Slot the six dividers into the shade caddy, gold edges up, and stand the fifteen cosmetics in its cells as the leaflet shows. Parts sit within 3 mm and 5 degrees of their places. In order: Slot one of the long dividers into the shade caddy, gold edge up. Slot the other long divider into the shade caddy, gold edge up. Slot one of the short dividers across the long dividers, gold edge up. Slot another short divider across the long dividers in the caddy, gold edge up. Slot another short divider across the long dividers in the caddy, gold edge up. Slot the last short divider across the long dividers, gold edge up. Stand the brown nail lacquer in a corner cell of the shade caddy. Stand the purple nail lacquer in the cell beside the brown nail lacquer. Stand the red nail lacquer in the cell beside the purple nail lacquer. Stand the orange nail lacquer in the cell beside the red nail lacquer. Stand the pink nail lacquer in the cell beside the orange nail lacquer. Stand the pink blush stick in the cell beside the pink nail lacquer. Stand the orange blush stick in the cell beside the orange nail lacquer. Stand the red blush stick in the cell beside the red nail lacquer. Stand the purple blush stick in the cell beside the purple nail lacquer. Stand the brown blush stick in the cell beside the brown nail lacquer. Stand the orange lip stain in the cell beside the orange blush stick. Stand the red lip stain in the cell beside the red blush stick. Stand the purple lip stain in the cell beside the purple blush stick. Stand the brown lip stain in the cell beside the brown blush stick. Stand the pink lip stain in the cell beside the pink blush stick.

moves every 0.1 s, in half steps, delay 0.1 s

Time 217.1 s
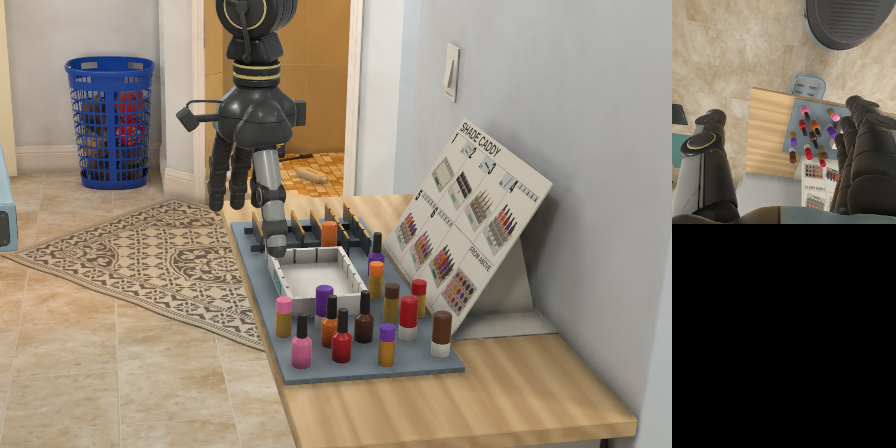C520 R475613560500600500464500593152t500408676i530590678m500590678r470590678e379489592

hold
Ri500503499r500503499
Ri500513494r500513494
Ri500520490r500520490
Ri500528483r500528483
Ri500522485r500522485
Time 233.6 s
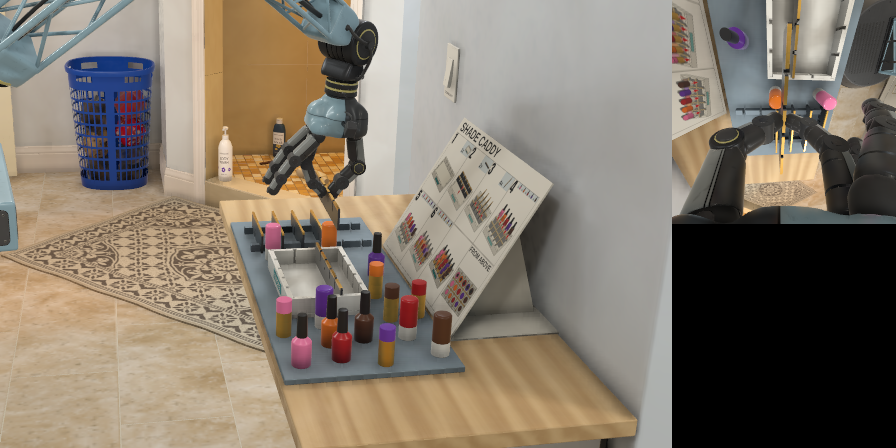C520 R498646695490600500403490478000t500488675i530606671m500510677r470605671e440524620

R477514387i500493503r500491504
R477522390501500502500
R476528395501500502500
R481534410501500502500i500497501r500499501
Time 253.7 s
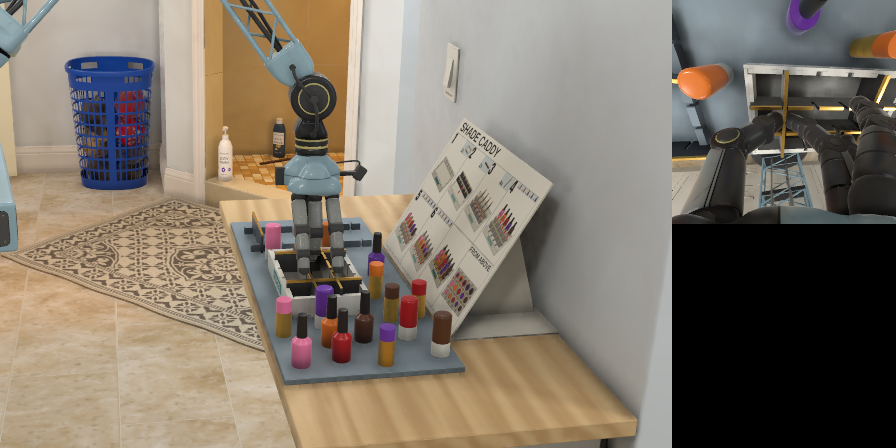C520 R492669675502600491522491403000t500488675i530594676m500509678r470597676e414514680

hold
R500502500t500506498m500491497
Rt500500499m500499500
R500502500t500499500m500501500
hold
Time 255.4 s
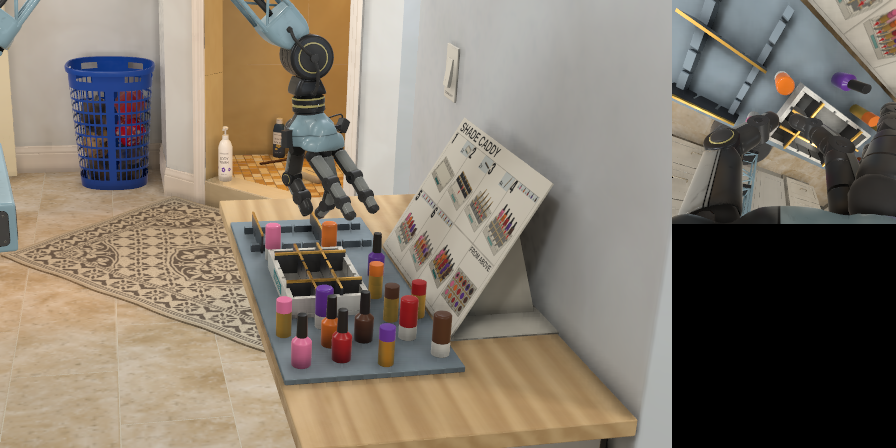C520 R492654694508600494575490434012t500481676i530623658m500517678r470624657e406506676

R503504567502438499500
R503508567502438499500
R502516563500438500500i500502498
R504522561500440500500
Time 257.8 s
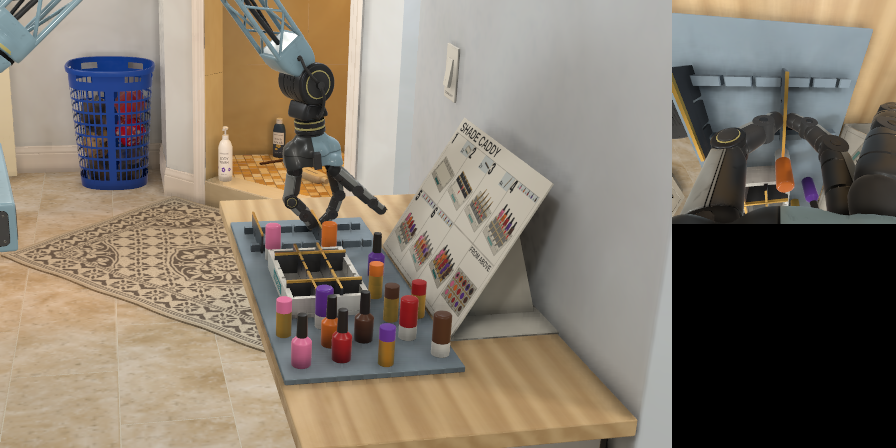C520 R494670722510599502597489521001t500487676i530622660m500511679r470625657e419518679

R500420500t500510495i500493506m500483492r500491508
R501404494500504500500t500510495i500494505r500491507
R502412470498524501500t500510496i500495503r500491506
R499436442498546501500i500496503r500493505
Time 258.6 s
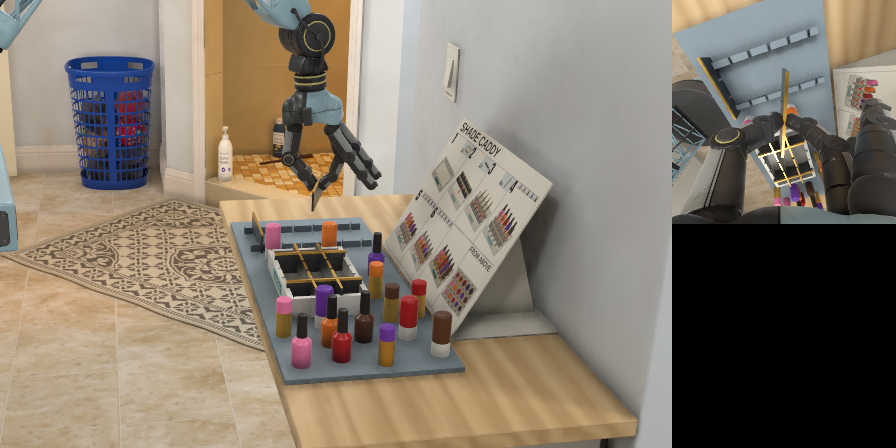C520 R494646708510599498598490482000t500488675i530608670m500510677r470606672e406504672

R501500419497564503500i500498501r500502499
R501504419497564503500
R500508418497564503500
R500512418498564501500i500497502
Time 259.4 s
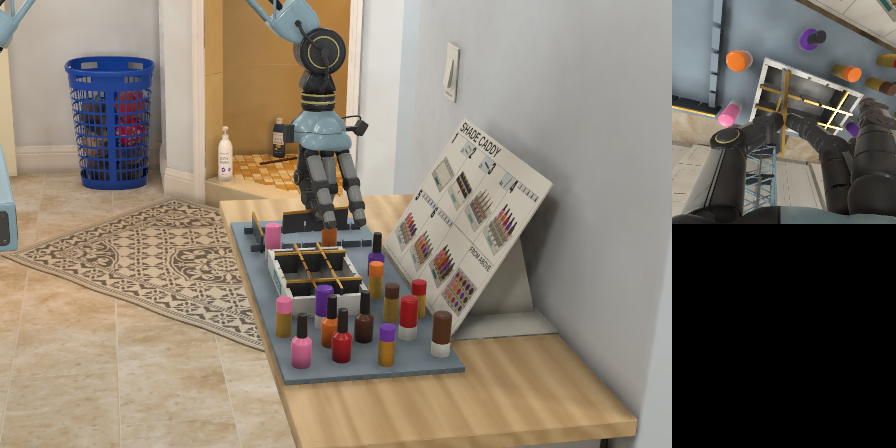C520 R494649674500599490544491411000t500488675i530604673m500510677r470608670e407505671

R501536463498528501500
R499534480499514498500i500500499
R499522496499504498500i500498501
R499506498i500496502
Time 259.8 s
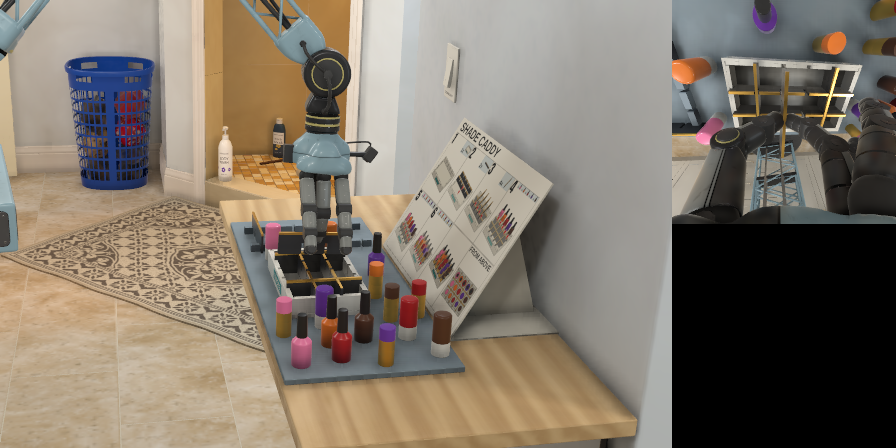C520 R494657665497599489522490403000t500488675i530604672m500510677r470608670e412509672

Ri500495503
hold
hold
R501502502
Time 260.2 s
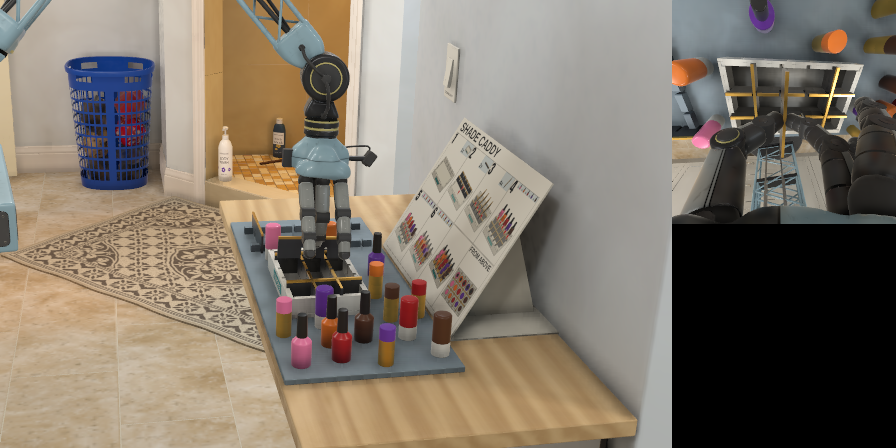C520 R494658665497599489522490403000t500488675i530599675m500510677r470608670e413509672

R501506502
R500508503498498501500
R498510501
R500512500500500500500
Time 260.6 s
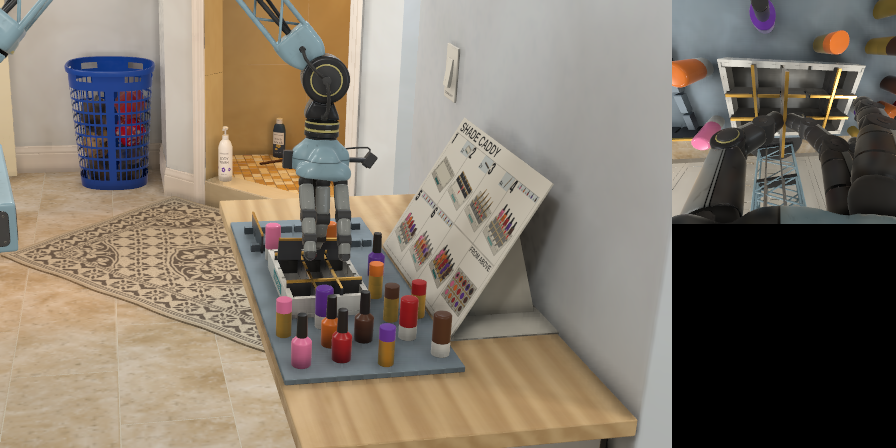C520 R494659665497599489522490403000t500488675i530598675m500510677r470608670e413510673

R500512500
R500512500
R500510500
R504506499
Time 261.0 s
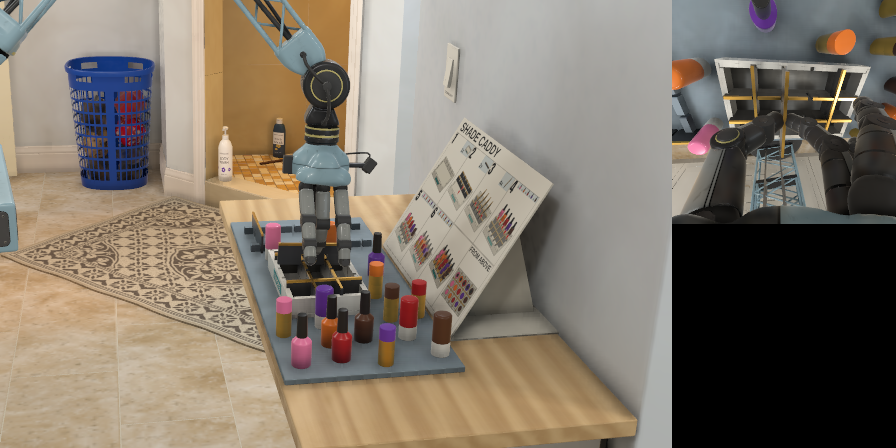C520 R494661665497599489522490403000t500488675i530598675m500510677r470608670e414511673

R506504501
R503506500500500497500
R497510500501500494500
R496510498502500493500
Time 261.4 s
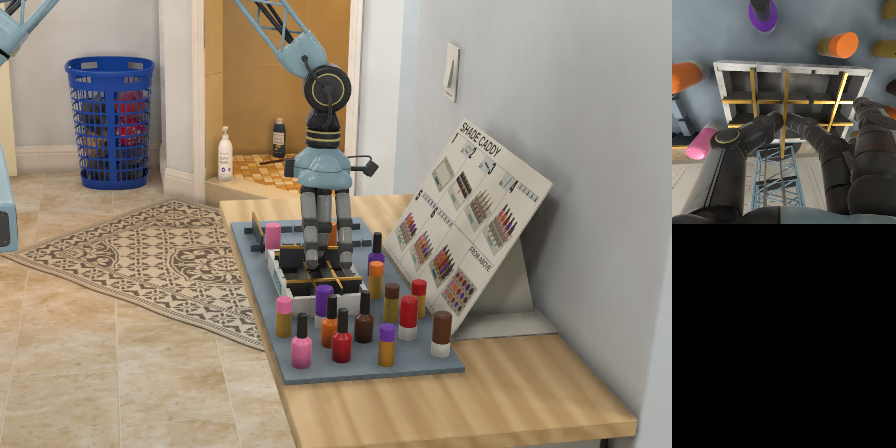C520 R495663665498599489522490403000t500488675i530598675m500510677r470608670e415512674

R497510500502500493500
R499512498
R499512498
R499512498
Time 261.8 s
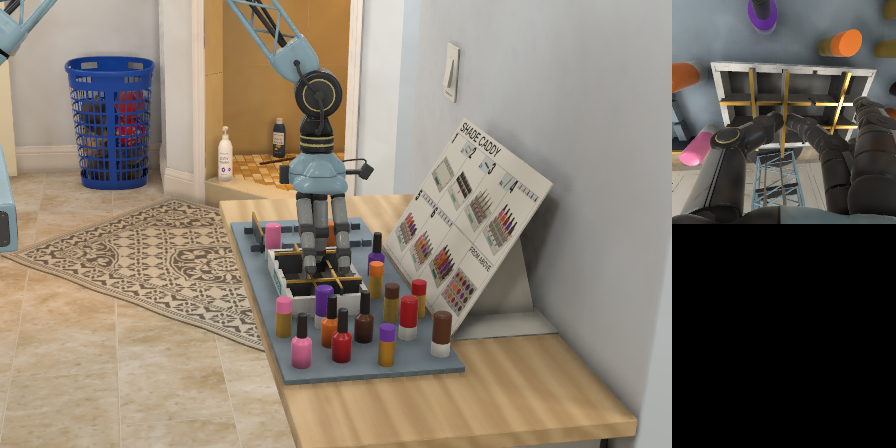C520 R494665665502599490522490403000t500488675i530598675m500510677r470608670e415511673

R500512500
R500512500
R500512500
hold
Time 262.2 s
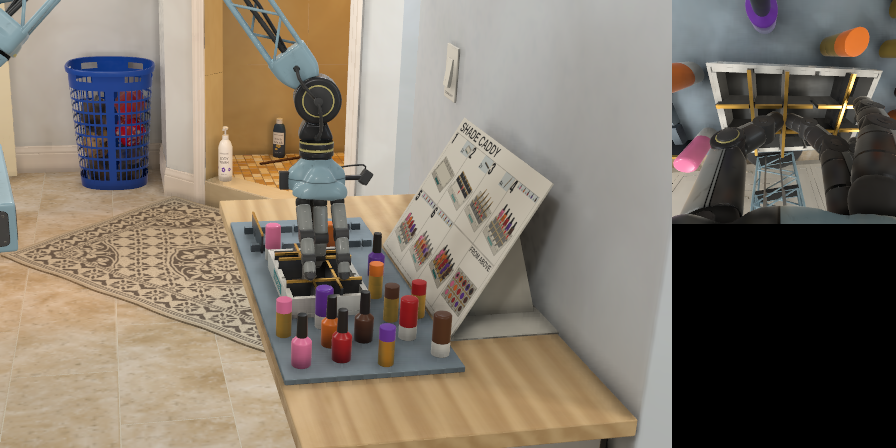C520 R494668665502599490522490403000t500488675i530598675m500510677r470608670e416513674

hold
R500500500
hold
Rt500509496m500485493
R500502500t500504498m500493497
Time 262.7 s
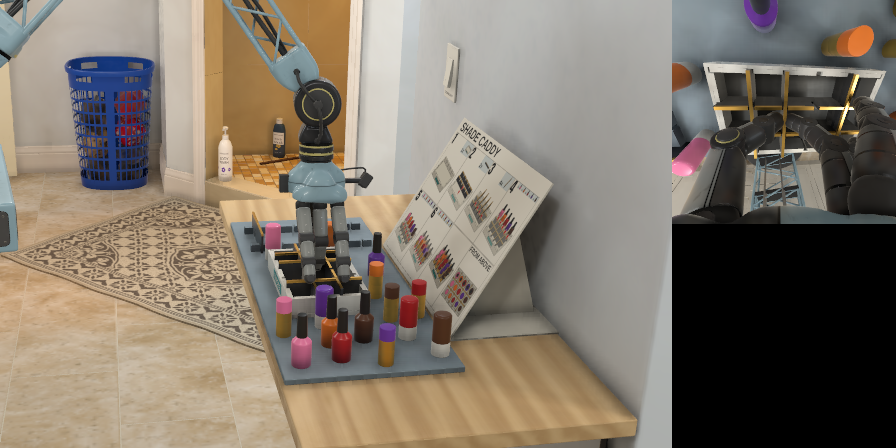C520 R494669665502599490522490403000t500488675i530598675m500510677r470608670e417513674

Rt500499500m500500501
R500502500m500501500
Rt500499500
Rt500499500m500501499
Rt500498500m500502500
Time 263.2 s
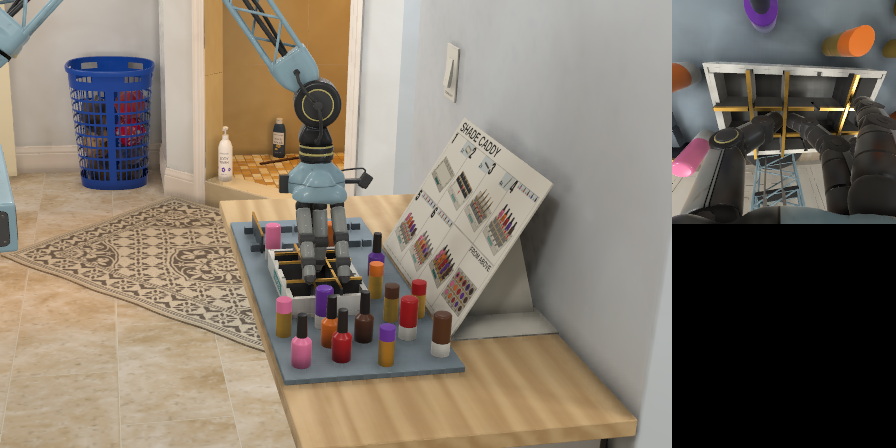C520 R494669665502599490522490403002t500486675i530598675m500512678r470608670e417513674

R498486501t500495500m500504500
R498464504500498500500
R486444521500482500500t500497500i500509495r500506496
R473438543500460500500t500498500i500515491m500502500r500508494
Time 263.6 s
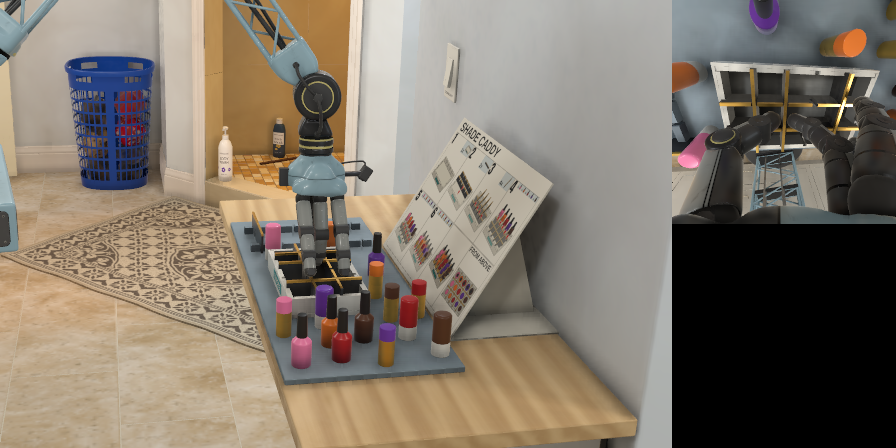C520 R494664666502599490524490403009t500482676i530598675m500515678r470608670e415512674

R464448563500446500500i500519487r500512491
R460464571500440500500i500516488r500511491
R457480571500438500500i500511491r500509493
R457488571501436502500i500507494
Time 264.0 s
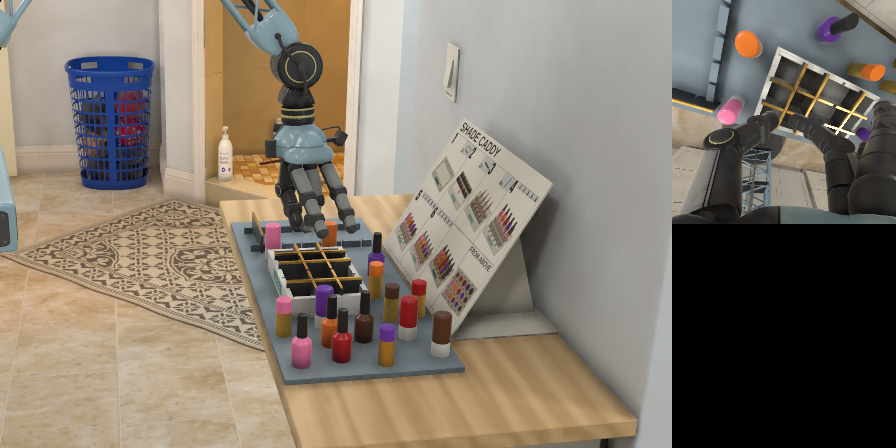C520 R486655679507599492559489420012t500481676i530618662m500517678r470620661e404503671

R457494571501436502500i500504496r500503497
R460498571501438502500i500503498r500502498
R457504571500438500500
R457508571500438500500
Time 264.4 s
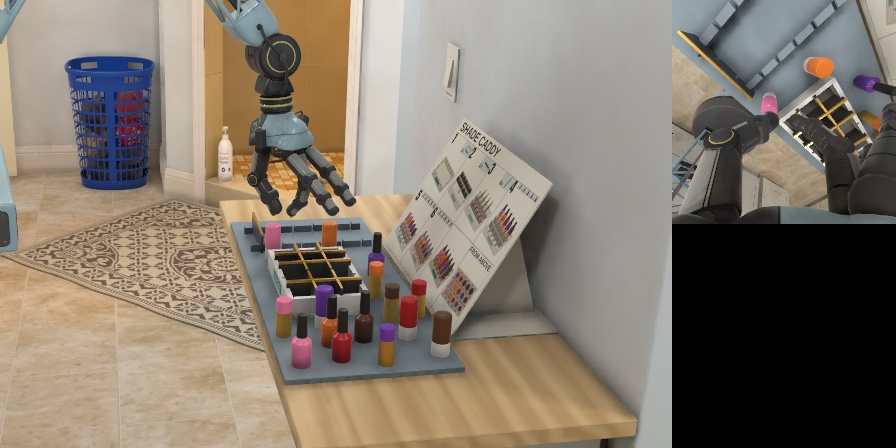C520 R477654694509599495589490455012t500481676i530625657m500517678r470624658e399499670

R459514570501438502500
R460518569501438502500
R464524560501444502500
R469530554501454502500
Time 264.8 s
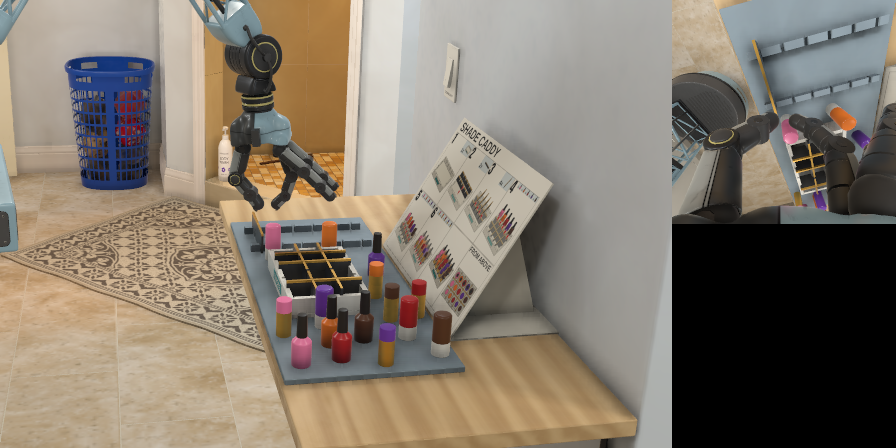C520 R470656707510599499599490494012t500481676i530625657m500517678r470624657e398499671

R479532538501468502500
R486534521500480500500
R493522511502490499500
R495510504
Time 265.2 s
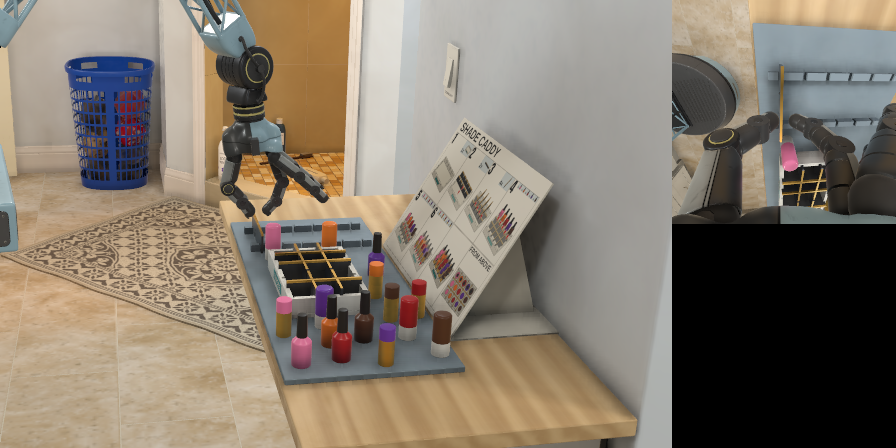C520 R465664715510599501597490521012t500481676i530625657m500517678r470624657e402502673

hold
hold
R502520499
R502538499t500501500m500499500
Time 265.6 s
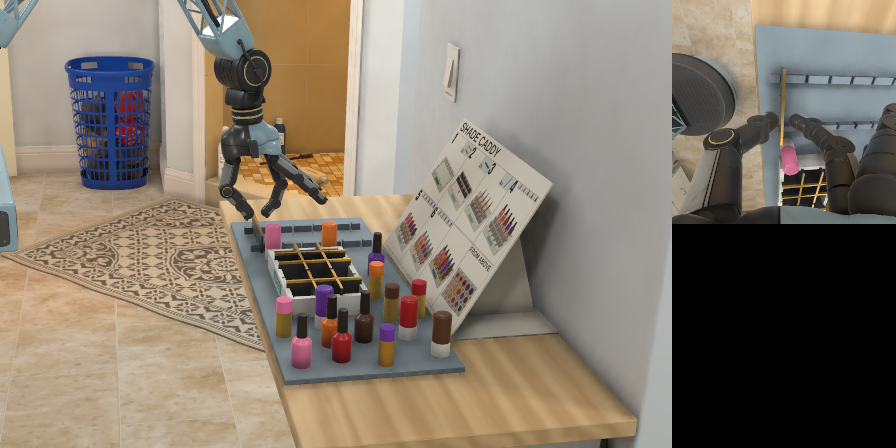C520 R464664716510599502597489521012t500481676i530625657m500517678r470624657e402503674

R502536499t500504500m500495500
R500520500
R499508498t500504500m500495500
Rt500504500m500495500
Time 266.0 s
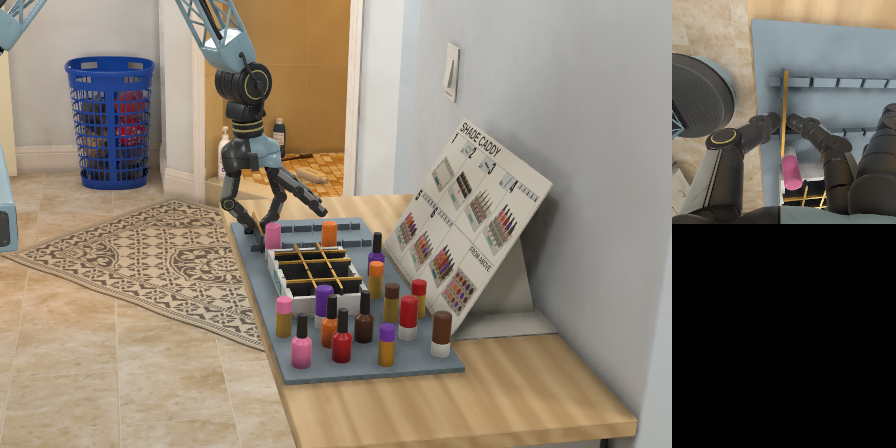C520 R465671715510599502597490521005t500484676i530625657m500513678r470624657e406506676

Rt500504500m500495500
R500494500t500501500m500499500
R500476500t500503498i500499501m500494497r500499501
R500450500500498500500t500507497i500495504m500487494r500493506
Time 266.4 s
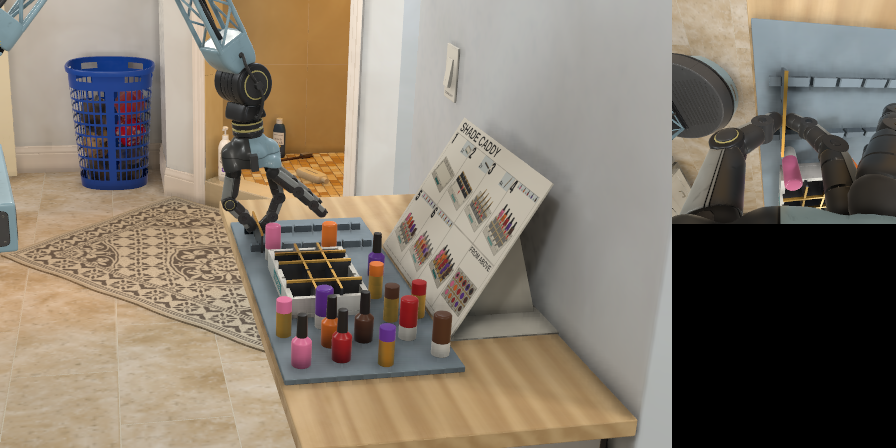C520 R465670716510599502597489521001t500486676i530625657m500511679r470624657e406506677

R500420497t500511495i500492507m500483491
R505400491498494501500i500493506m500484492r500492506
R517402468498476501500i500492506r500492506
R528418443498458501500i500492506m500484493r500492506
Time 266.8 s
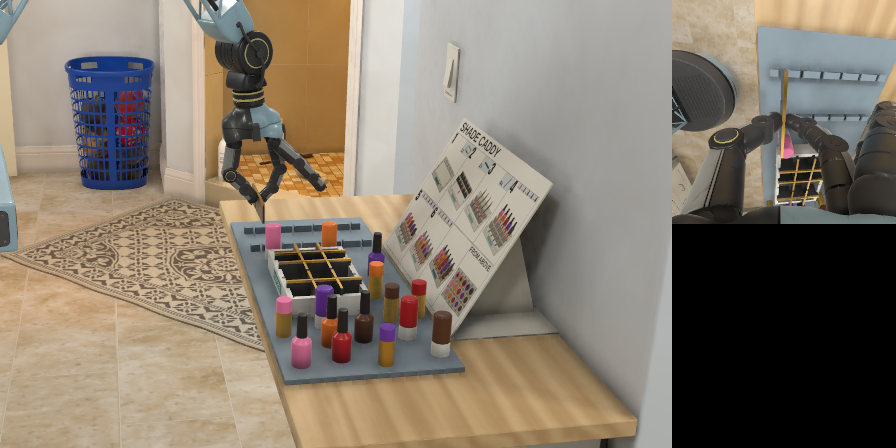C520 R465653714510599502596489525000t500487675i530618663m500509677r470616664e398499669

R537446426498448501500i500493505r500492505
R542466422498444501500i500492505r500492505
R542484422497442500500r500492505
R541492417499442498500i500495503r500492505
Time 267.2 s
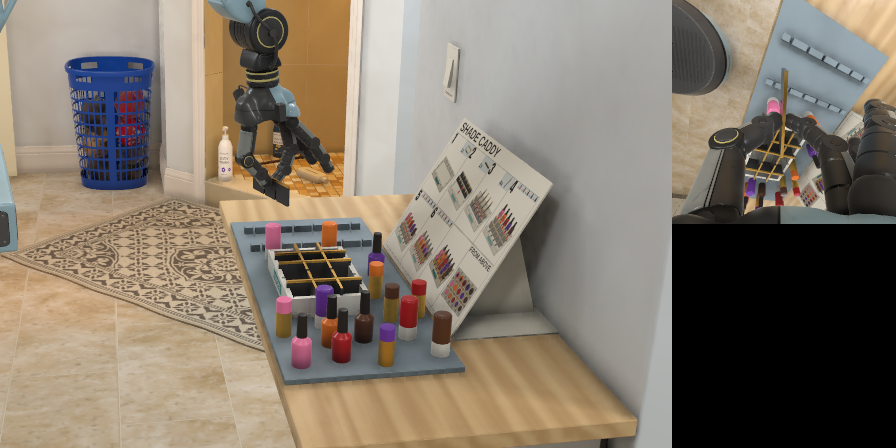C520 R473642699509599505580490559000t500487675i530608670m500509677r470607670e397493654

R541498417499442498500i500494503r500492504
R543504416499442498500
R544510418499440498500
R544516415499440498500i500495502r500497501
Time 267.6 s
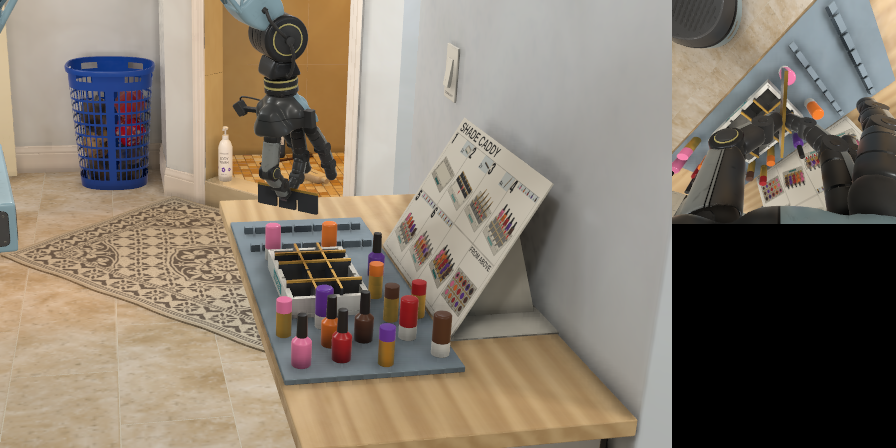C520 R482642682508599508547490587000t500487675i530601673m500509677r470598675e402494641

R544522415499440498500
R544530415499438498500i500495502
R543536416500440497500
R537540426500448497500
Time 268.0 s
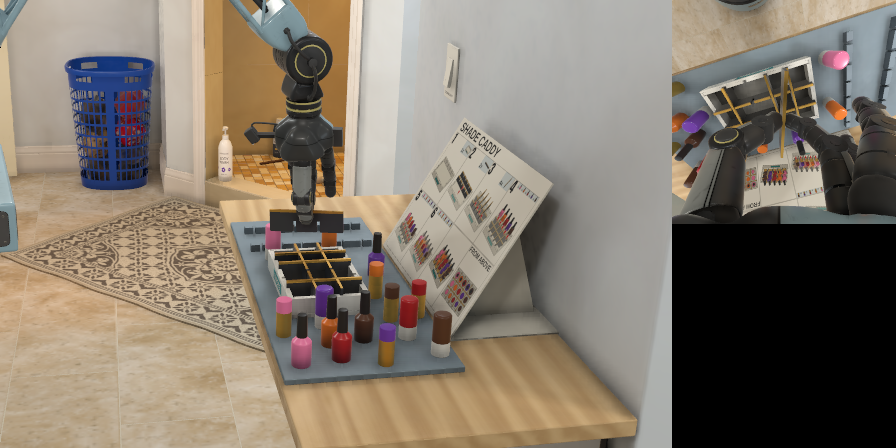C520 R491648665505599510504490599000t500487675i530596675m500509677r470595676e410498627

R528542443500460497500
R517540468500476500500
R507534486500490500500
R502518496
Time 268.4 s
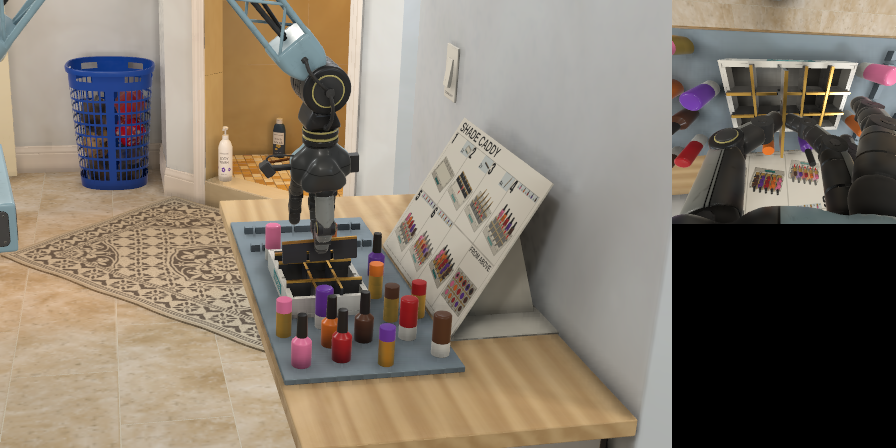C520 R496656654502599511479490597000t500487675i530595676m500509677r470595676e419505615

hold
hold
R500500500500498500500
hold
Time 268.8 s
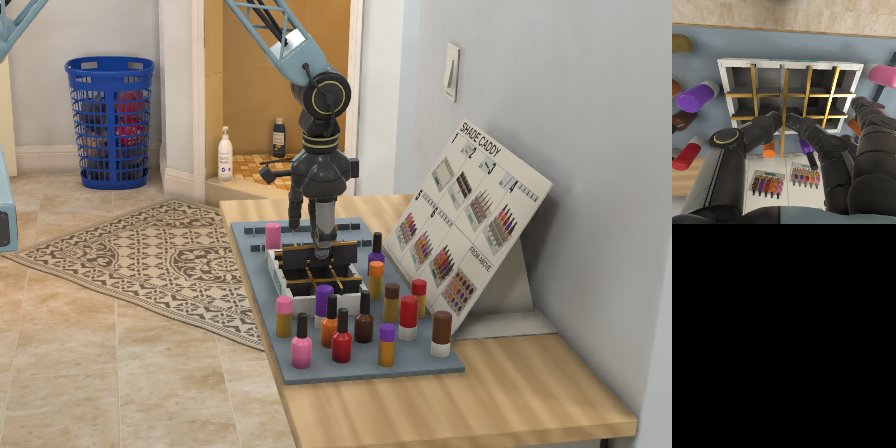C520 R496657654503599511479490597000t500487675i530595676m500509677r470595676e420506615

hold
hold
R501504502
R501508502499498498500
R500512500
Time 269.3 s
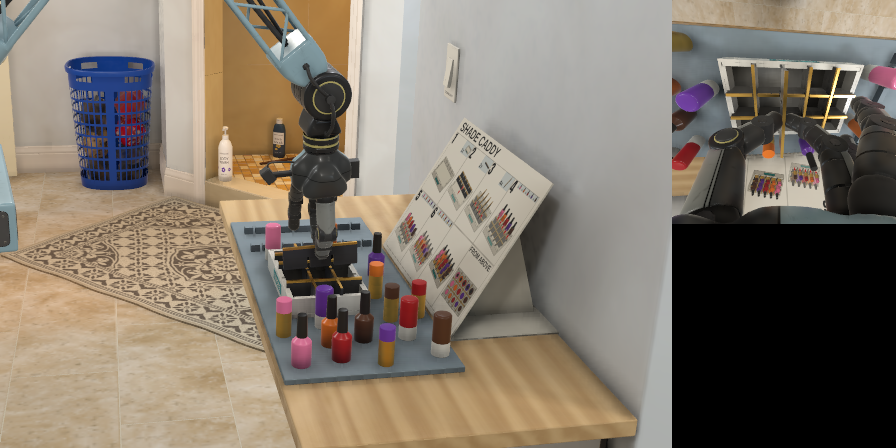C520 R497658654503599511478490597000t500487675i530595676m500509677r470595676e421507615

R500512500
R499512498
R500512500
R500510500
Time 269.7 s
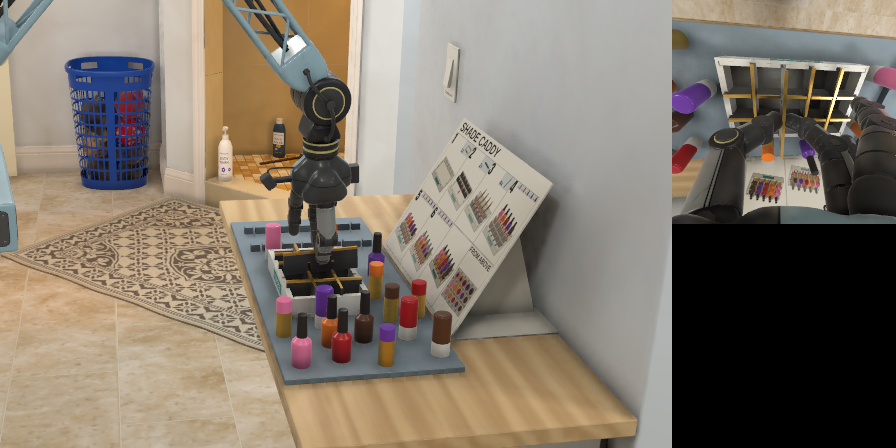C520 R497660654503599511477490597000t500487675i530595676m500509677r470595676e422508615

R499510498
R495506497
R493506498500500503500
R497506500499500506500
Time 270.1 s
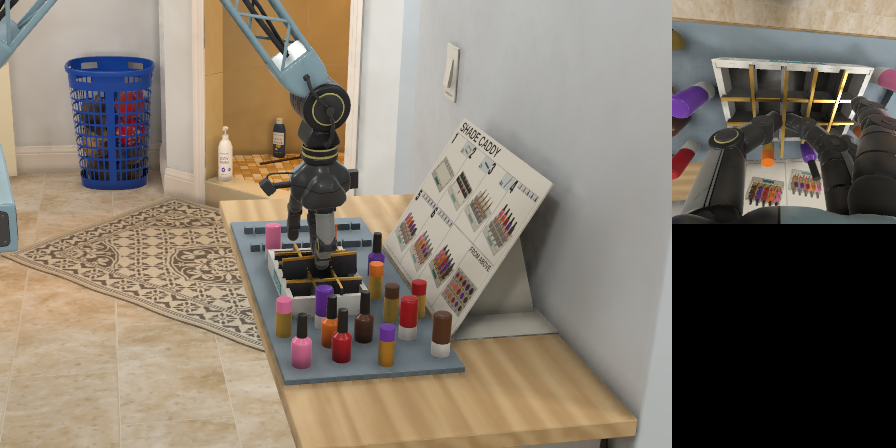C520 R496663654503599511477490597000t500487675i530595676m500509677r470595676e423509616

R503510500499500506500
R503512500499500506500
R503512500498500504500
R501512502498500504500
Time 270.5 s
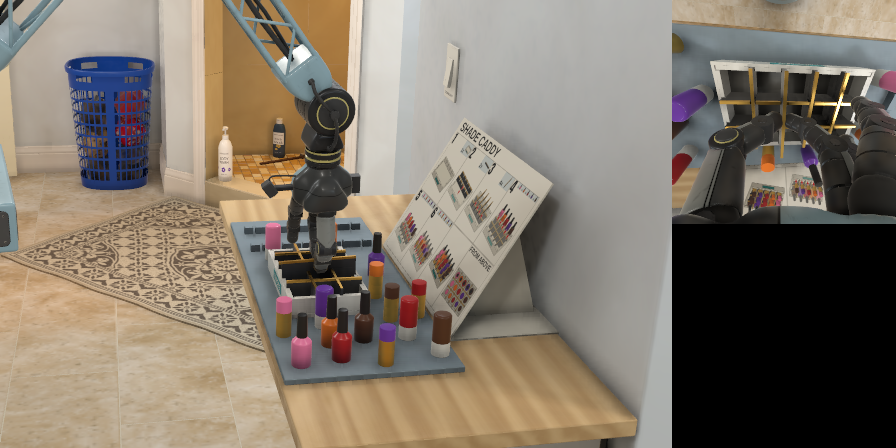C520 R496664654500599510477490597000t500487675i530595676m500509677r470595676e426511615

R500512500
R500512500
R500512500
R500512500
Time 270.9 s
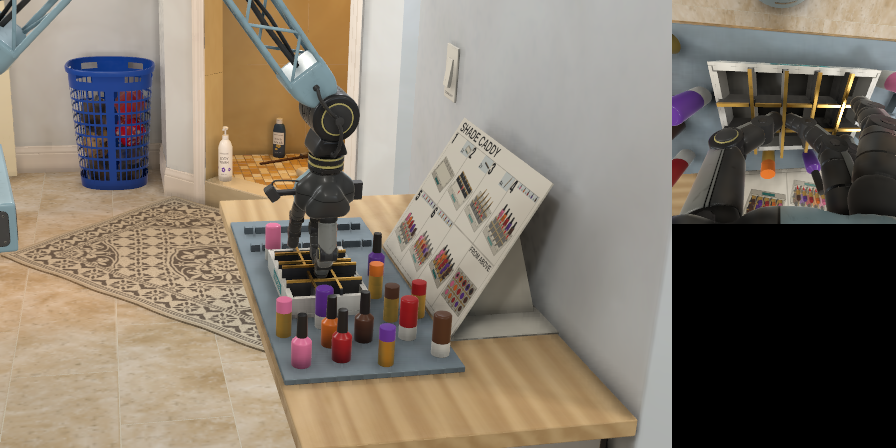C520 R497667654498600509478490597000t500487675i530595676m500509677r470595676e428513616

R500510500
R500506500
hold
hold
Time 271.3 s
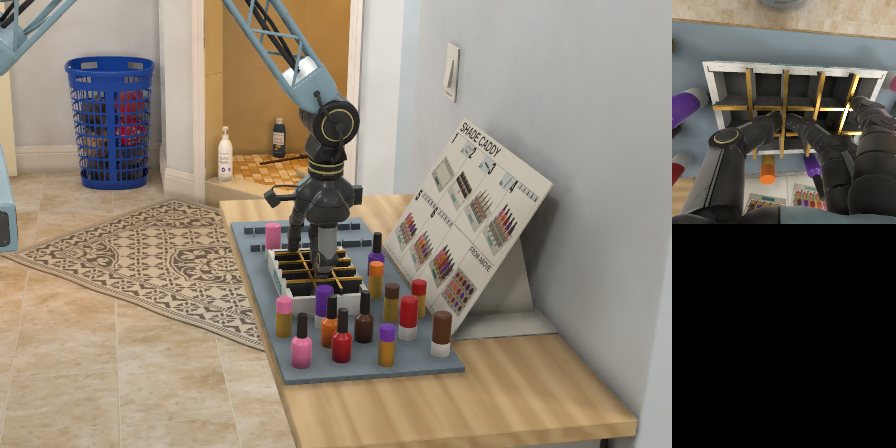C520 R497669654498600510478490597000t500487675i530595676m500509677r470595676e429514616

R500502500t500506498m500491497
R500504500t500501500m500499500
Rt500499500m500501500
hold
Rt500499499m500500499
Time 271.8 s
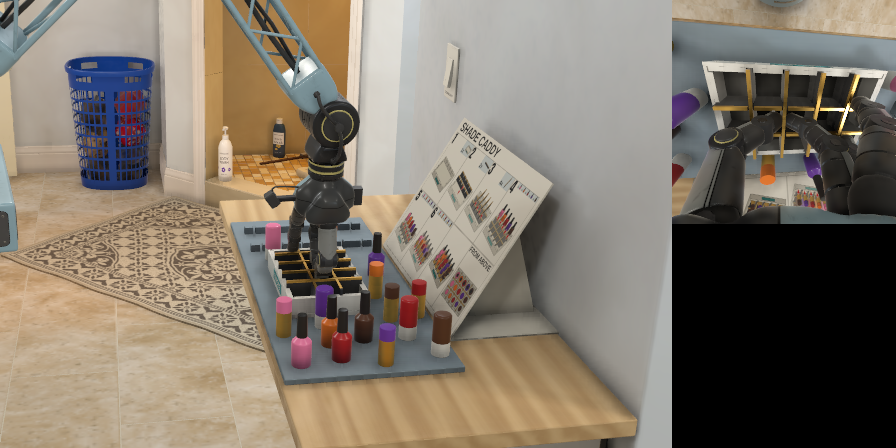C520 R497669654498599510478490597001t500486675i530596676m500510678r470596676e429514615

R500500500t500498500m500501500
R500482500t500495500m500504500
R502462499t500498500m500502500
R508440481499496498500t500496500i500505498m500505500r500505498
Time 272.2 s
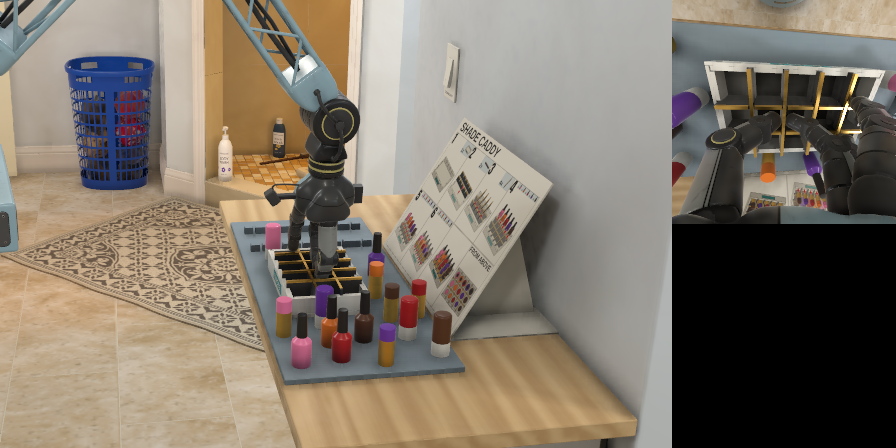C520 R497667654498599510478490597006t500483675i530595676m500513678r470596676e429513615

R519434456500494500500t500493500i500516492m500508500r500515492
R531442431498492501500i500517490m500508500r500520488
R535456417498488501500i500519487r500518488
R540468410497486500500i500513490r500514489
